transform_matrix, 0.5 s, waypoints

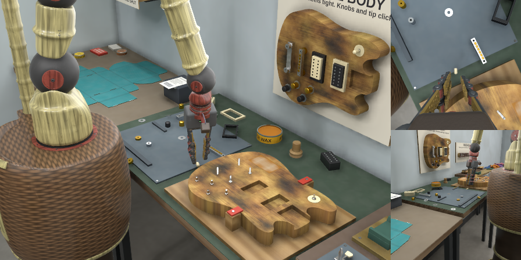R 423 -66 885, 4 17 -99, 97 -24 0, 26. Base. Camera -166 -1270 1695, 38 79 -47, 90 -44 -2
matrix: 0.237 0.971 0.040 0.423 0.956 -0.241 0.165 -0.066 0.170 -0.001 -0.985 0.885; gripper: 0.026
base: 0.000 0.000 0.000

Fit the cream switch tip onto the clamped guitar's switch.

matrix: 0.237 0.971 0.036 0.425 0.957 -0.240 0.165 -0.058 0.169 -0.005 -0.986 0.847
